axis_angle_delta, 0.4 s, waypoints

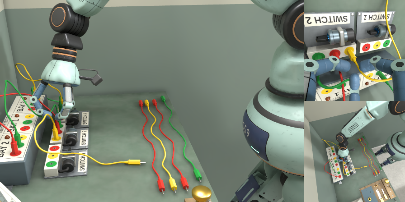R 577 -39 78, 21 37 -91, 47 78 42, 17, tips 0 -16 132, 15 9 132, -14 9 132. Base. Camera 455 749 483, -14 -90 -42, -99 15 0

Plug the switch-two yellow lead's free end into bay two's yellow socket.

position: -5.3 -5.1 13.5; rotation: 0.07 0.66 0.75 0.6; gripper: 1.7; thumb: 0.0 0.0 0.0; index: 0.0 0.0 0.1; middle: 0.0 0.0 0.0
base: 0.0 0.0 0.0
